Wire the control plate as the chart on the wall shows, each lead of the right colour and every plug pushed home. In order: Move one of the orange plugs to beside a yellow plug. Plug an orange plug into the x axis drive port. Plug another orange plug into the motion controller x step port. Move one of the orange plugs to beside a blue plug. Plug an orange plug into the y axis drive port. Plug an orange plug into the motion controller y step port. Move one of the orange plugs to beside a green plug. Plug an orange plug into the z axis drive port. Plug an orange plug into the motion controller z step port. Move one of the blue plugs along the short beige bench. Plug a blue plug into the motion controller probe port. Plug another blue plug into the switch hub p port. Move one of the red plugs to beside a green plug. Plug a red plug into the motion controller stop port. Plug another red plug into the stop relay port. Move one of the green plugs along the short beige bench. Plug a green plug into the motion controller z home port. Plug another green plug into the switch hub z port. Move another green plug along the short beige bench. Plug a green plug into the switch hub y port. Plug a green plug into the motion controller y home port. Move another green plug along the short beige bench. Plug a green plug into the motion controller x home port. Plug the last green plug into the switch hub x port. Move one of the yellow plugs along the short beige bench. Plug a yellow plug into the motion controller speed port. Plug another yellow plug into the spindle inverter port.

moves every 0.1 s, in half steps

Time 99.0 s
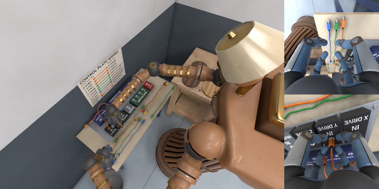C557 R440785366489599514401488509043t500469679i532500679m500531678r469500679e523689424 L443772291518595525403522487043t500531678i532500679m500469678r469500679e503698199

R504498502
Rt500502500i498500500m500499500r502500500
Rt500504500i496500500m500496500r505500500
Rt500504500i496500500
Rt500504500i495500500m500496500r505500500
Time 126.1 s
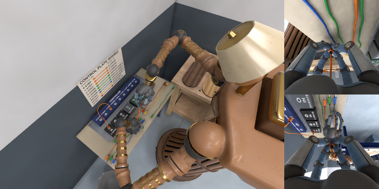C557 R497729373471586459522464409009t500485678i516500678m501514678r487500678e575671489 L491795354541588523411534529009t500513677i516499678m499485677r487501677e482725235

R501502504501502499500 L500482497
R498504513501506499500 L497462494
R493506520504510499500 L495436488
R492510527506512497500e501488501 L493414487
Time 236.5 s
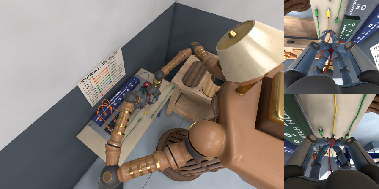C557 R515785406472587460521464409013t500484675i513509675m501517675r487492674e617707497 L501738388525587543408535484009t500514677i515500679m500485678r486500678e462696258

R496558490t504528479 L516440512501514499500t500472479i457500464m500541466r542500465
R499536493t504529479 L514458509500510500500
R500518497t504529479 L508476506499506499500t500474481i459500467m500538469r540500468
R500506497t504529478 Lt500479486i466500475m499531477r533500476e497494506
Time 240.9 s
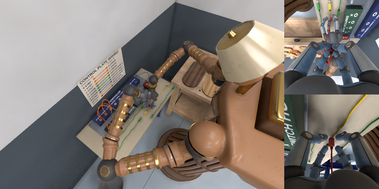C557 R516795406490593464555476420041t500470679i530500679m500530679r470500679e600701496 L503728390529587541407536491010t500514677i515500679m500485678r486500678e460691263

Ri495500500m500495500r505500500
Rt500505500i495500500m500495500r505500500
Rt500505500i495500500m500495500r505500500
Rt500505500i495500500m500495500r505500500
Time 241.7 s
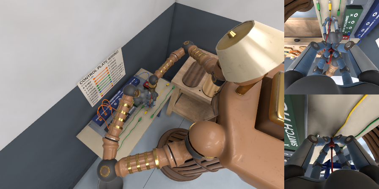C557 R516795406490593464555476420017t500482679i518500680m500519680r481500679e600701496 L503728390529587541407536491010t500514677i515500679m500485678r486500678e460691263

Rt500505500i494500499m500494499r506500499
Rt500506496i490500494m500490494r510500494
Rt500517488i473500482m500473482r526500482
Rt500527479i460500467m500460467r540500468
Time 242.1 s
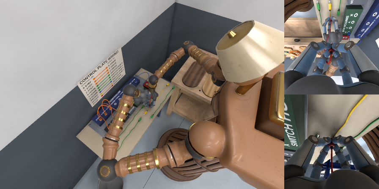C557 R516795406490593464555476420011t500485678i515500678m500515678r485499678e600701496 L503728390529587541407536491010t500514677i515500679m500485678r486500678e460691263

Rt500530478i458500465m500459466r541501466
Rt500529479r540501467
R503496500r540501468 L500500500
R505484506i459499466 L494506511499502501500
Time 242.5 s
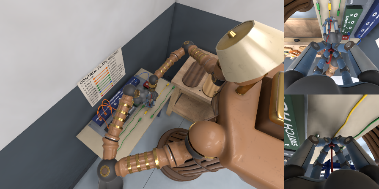C557 R516794406490593464555476420009t500485677i514500678m500514677r486499677e600701496 L503728390529587541407535491010t500514677i515500679m500485678r486500678e460691263

R509464510 L488512525497504503500
R516438521e522456515 L477522546494506505500e488488557
R523418534500504500500e535440520 L468532562491510505500e487484577
R526414546501512499500 L464536571490510507500t500479486i466500475m500532477r534500476
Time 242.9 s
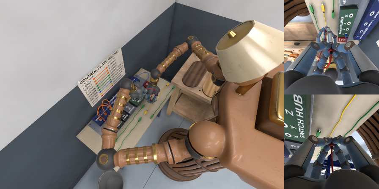C557 R520779412489593465553476419009t500485677i514500678m500514677r486499677e606691499 L497735402529589534406533496010t500514677i515500679m500485678r486500678e457689275

R529422555501518499500 L464536573491510508500t500476483i462500471m500536473r537500471
R526448558503526497500 L466536572493510510500t500473480i458500466m500539468r541500466
R521476559504532496500e555474509 L467534574493508510500t500472479i457500464m500541466r542500464e502490593
R516494556503536497500e548484505 L466534575493508510500e506486598
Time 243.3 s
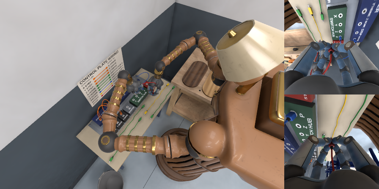C557 R525770426483594471534478409009t500485677i514500678m500514677r486499677e620682502 L488743418526593525404527501009t500514677i515500679m501485678r486500678e457688295

R515500554503536497500 L467536574493510510500
R516500553504536496500 L470536574493510510500
R513500553504536496500 L471534578493508510500
R513500550504534496500 L473534577494508511500e527494600
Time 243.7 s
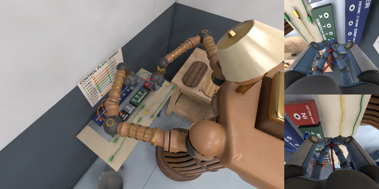C557 R528771438478595478507480402009t500485677i514500678m500514677r486499677e631680503 L481751436523596517403522507009t500514677i515500679m501485678r487500678e461687317

R513500550504534496500 L475534577494508511500e533492598
R513500550504536496500 L475532577494508511500e541496604
R512500551503536494500 L477534575495508510500e548504605
R513500550502536496500i459498466m500460468r539502469 L480542567495508510500e551508594
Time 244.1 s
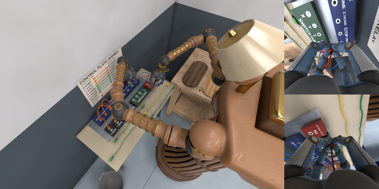C557 R530771449478596486483482403009t500485677i514500678m500514677r486499677e638679502 L477758451519598510402518512009t500513677i515499678m501485678r487499678e469686339

R513500550503534497500 L483552556497506508500e550516579
R512500551503534497500 L490556542498504507500e547524563
R509500549502536496500 L493560525500502506500e538528547
R511500544502534496500 L497560511e527530529
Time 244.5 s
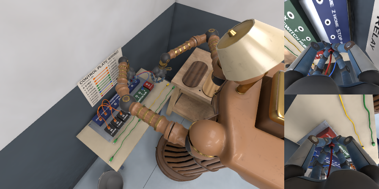C557 R533772461478597492456483412009t500485677i514500678m500514677r486499677e643678502 L474771461516599507402514516009t500514677i515499678m501485678r487499678e479690353

R511498542502530496500 L498554504
R507498531502522496500 L500536500
R503500519503514497500 L501520499
L500508497t500474481i459501467m499538469r540501468
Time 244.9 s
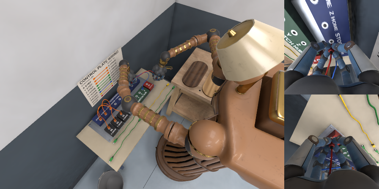C557 R534772469479598497441485421009t500485677i514500678m500514677r486499677e646678502 L473780462515599507402514516009t500514677i515499678m501485678r487499678e481695355

R501498499500502500500 L502502496501500501500t500479486i466501475m499532477r533501476
Lt500481487i468500477m499530479r531500478
hold
Lt500480487
Rt500529479i459497465
hold
R500496494 L500496494
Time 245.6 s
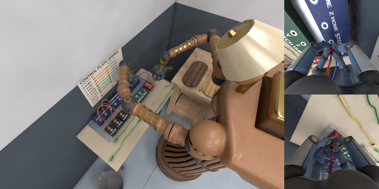C557 R534772469479598497440485421009t500485677i514500678m500514677r486499677e646678502 L473780462514599508402513516010t500514677i515500679m501485678r486500678e481695354

hold
hold
hold
L504504499500500503500
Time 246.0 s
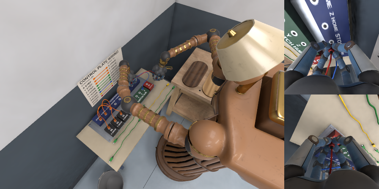C557 R534772469479598497440485421009t500485677i514500678m500514677r486499677e646678502 L473780462514599508402513516010t500514677i515500679m501485678r486500678e480695354

L506510497498500504500
L504512496
L502510496499500501500
R500498497 L499514496
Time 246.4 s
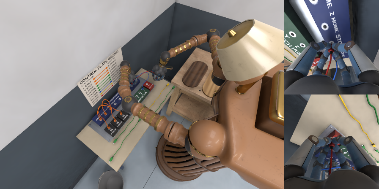C557 R534772469479598497440485421009t500485677i514500678m500514677r486499677e646678502 L473783462512599506402511516010t500514677i515500679m501485678r486500678e482696355

L502518496t500478486i466500475m500532477r534500476
L502522496t500476483i462500471m500535473r537500471
Rt500529478m501461469r539502470 L502524496t500473481i459500467m500539469r541500467
L503524497t500472479i457500464m500540466r542500464
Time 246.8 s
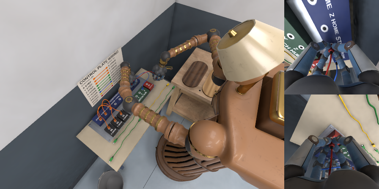C557 R534772469479598497440485421009t500485677i514500678m500514677r486499677e645678502 L473785462512599506402511516009t500514677i515499678m501485677r487500678e483698356

L503520497r542500465
L503510497t500472480m499540467
L503502497
L503500497
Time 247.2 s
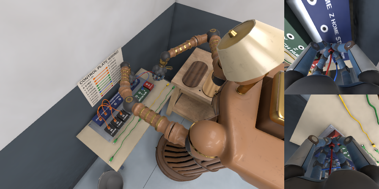C557 R534772469479598497440485421009t500485677i514500678m500514677r486500677e645679502 L473785462512599506402511516009t500514677i515499678m501485677r487499678e483698356

hold
hold
Lt500485491i476500485m500523486r524500485
Lt500499500i499500500m500501500r501500500
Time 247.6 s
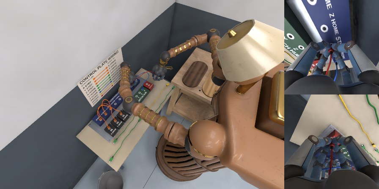C557 R534772469479598497440485421009t500485677i514500678m500514677r486500677e646678502 L473785462512599506402511516010t500514677i515499678m501485677r486499678e483698356

Lt500501500i501500500m500499500r499500500
Lt500501499i501500499m500499499r499500499
Lt500501499i501500499m500499499r499500499
Lt500502499i502500499m500498499r498500499
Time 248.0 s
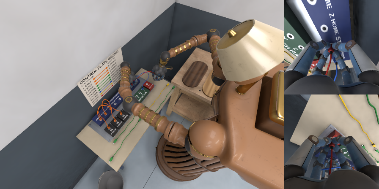C557 R534772469479598497440485421009t500485677i514500678m500514677r486500677e646678502 L473785462512599506402511516014t500516677i518499679m501483678r484500678e483698356

Lt500510500i510500500m499491500r489500500
Lt500517501i516500500m499485501r484500501
Lt500513501i513500500m499488501r487500501
Lt500506501i507500500m500493501
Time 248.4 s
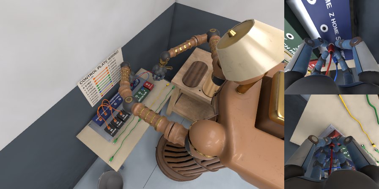C557 R534772469479598497440485421009t500485677i514500678m500514677r486500677e646678502 L473786462512599506402511516037t500529678i528499678m500473678r473500678e483698356

Ri458496464m500461469r538502470 Lt500500501i501500501m500498501
hold
hold
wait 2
L502482496e503488506
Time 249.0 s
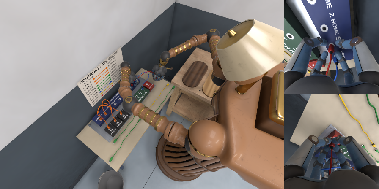C557 R534772469479598497440485421009t500485677i514500678m500514677r486500677e646678502 L473786462512599506402511516043t500531679i532499679m500469679r469500679e482698355

L502464496e498478504
L497438494e493466498
L495420488
L487410477
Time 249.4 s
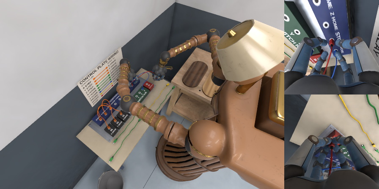C557 R534772469479598497440485421009t500485677i514500678m500514677r486500677e646678502 L473776462512599506402511515043t500531679i531499679m500469679r469500679e479691353

L478412464
L468414453e472460463
R499498496 L464420443e469458455
R490500495500504500500e483500502 L470422438499498499500e470462449
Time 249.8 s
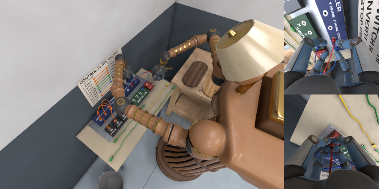C557 R534772469479598497440485421009t500485677i514500678m500514677r486500677e645678502 L466755452512599507402510516043t500531679i531499679m500469679r469500679e471681343

R479504495500510500500 L482424433500496497500e469466442
R461508493500518500500 L510436425500492497500
R445512491500522500500 L535450419502486496500
R437512487499524501500 L553464419503482497500
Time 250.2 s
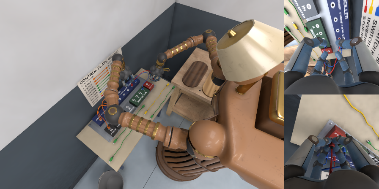C557 R526774468479598499431485429009t500485677i514500678m500514677r486500677e636681502 L468741436512599509401511509043t500531679i531499679m500469679r469500679e462675325

R437512487500526503500 L563470421503482497500e476492424
R445518491501524501500t500528480i459500466m500459467r540500467 L570474422503482494500e480492428
R458522492500518500500 L571474424503482494500e485498433
R476520495 L567478428502482496500e489500437
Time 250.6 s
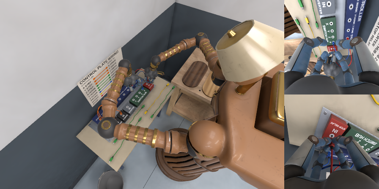C557 R513778467479598502420484442009t500485677i514500678m500514677r486499677e624687502 L482735420511598514401512495043t500531679i531499679m500469679r469500679e457673307

R493514495501504501500 L561480433502484496500e492498447
R500506497 L546484450500488494500e496498463
L530490467500494494500
L513494485500498497500
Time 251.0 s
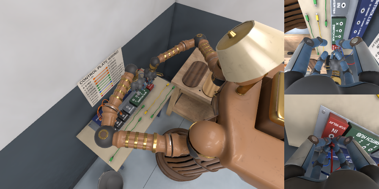C557 R512780467479598502419484444009t500485677i514500678m500514677r486499677e623689502 L492732409511598517402514486043t500531679i531499679m500469679r469500679e456672297

hold
L501500499499500499500
hold
R502498496 L502498496
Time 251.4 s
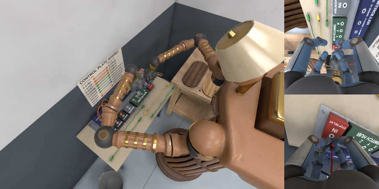C557 R512780467478598502419484444009t500485677i514500678m500514677r486499677e623689502 L492732409512598517402514485043t500531679i531499679m500469679r469500679e456672297

hold
R502502496
R500508497500498500500
R500510497
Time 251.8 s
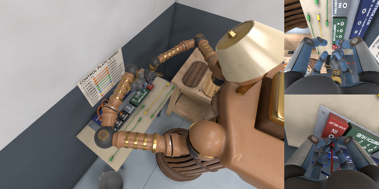C557 R512781466478598502419484443009t500485677i514500678m500514677r486499677e623689502 L492732408512598517402514485043t500531679i531499679m500469679r469500679e456672297

R500512497
R502514496
R502516496
R500520497e490506498
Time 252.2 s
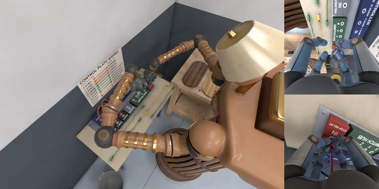C557 R512784466478598502420483443009t500485677i514500678m500514677r486499677e622691501 L492731409512598517402514485043t500531679i531499679m500469679r469500679e456672297

R500524497499500499500e489512497
R500526497e492516497
R500522497
R500516497
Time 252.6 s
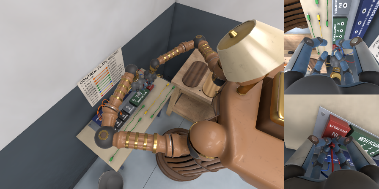C557 R512786466478598502420483443009t500486677i514501678m500514677r486500677e622692501 L493731408512598517402514485043t500531679i531499679m500469679r469500679e456672297

R500506497
R500502497
hold
R502502496
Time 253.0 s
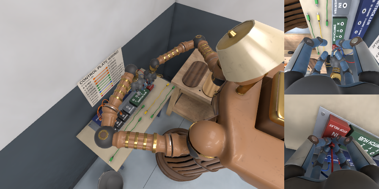C557 R512786466479598502420483443009t500485677i514500678m500514677r486499677e622691501 L492732409512598517402515485043t500531679i531499679m500469679r469500679e456672297

hold
hold
Rt500524483i463500471m500464471r536501472
Rt500509492i483500486m500483486r517501487
Rt500490500i507499498m500508499r493501499
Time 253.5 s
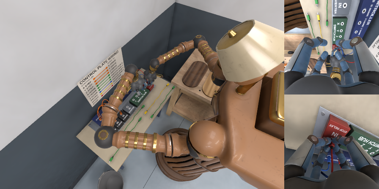C557 R512786466479598502420483443011t500485676i515500677m500515676r485499676e622691501 L492732408512598517402514485043t500531679i531499679m500469679r469500679e456672297

Rt500484502i517500501m500517502r484501502
Rt500482503i519500503m500519503r481501503
Rt500490502i514500503m500514503r482500503
Rt500493502i505500501m500505501r488500502
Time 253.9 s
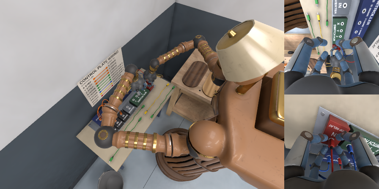C557 R512786466479598502420483443043t500470678i532500679m500532679r466500679e622692501 L492731408512598517402514485043t500531679i531499679m500469679r469500679e456672297

Ri500500501m500500501
Rt500502500i494500498m500493498r506500498
Rt500509497i484500493m500484493r520500493
Rt500516493i476500487m500476487r529500487
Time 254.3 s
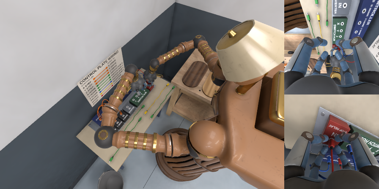C557 R512786466479598502419484443034t500472677i527500677m500526677r469500677e622692501 L492732408512598517402515485043t500531679i531499679m500469679r469500679e456672297

Rt500496502i505500502m500505502r499500502
R500498497r488500506
Ri518500509m500517508r483500509
Ri507500503m500507503r488500504
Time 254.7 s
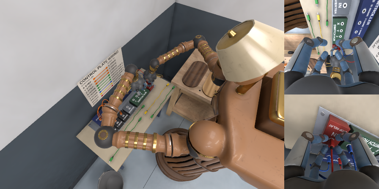C557 R512786466479598502419483443040t500472678i531500679m500531679r468500680e622692501 L492731408512598517402514485043t500531679i531499679m500469679r469500679e456672297

Rt500496501
Rt500496502r496501501
Rt500495502r499501500
R501498499r501501500
R501484499t500495502r503500499
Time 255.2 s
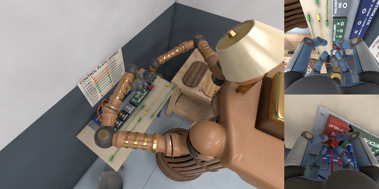C557 R512786466479598502419483443043t500470678i531500679m500532679r463500681e622691501 L492732408512598517402515485043t500531679i531499679m500469679r469500679e456672297

R503464497r504500499 L502500493
R504436496t500500499m500499499r505500498 L507508480501498499500
R512416495t500502499e505450506 L511518465506496497500
R529408490e522440507 L517532441509492495500
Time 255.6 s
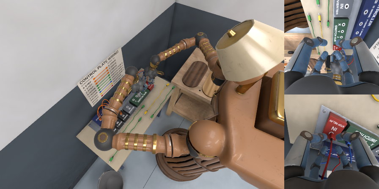C557 R513773466479598502419483443044t500467679i532500679m500531679r468500679e624684502 L494734405513597518403516484043t500531679i531499679m500469679r469500679e456674292

R546408488 L523542422510488493500
R559412487t500501500 L526546413512488492500
R569420486 L528548412512490492500e518560386
R576428488500494497500 L526550413512490492500e528558385
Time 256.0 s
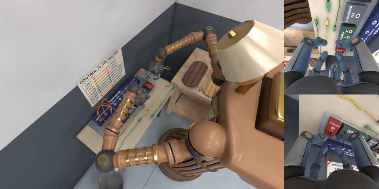C557 R526754464478598502420483443043t500469679i532500679m500531678r468500679e637672503 L499744388516595528405522477043t500531679i531499679m500469679r469500679e458686268

R582442492500484494500 L525550415512488492500e538560381
R589474500499466493500 L526550416513488493500
R590506507499452490500e580492486 L528552418512490495500
R590524510500448489500e567496485 L525558423510490493500
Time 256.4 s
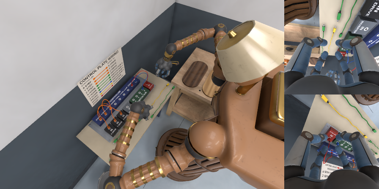C557 R542747463481598499431486429043t500469679i532500679m500531678r468500679e655666500 L504754372517591538408529472043t500531679i531499679m500469679r469500679e469700241

R586530511502446487500e557498486 L521566432509490495500
R585532509503444489500e552498482 L518572443507492496500
R583530511506446489500 L515576454506494497500
R585530509506446489500 L511578468
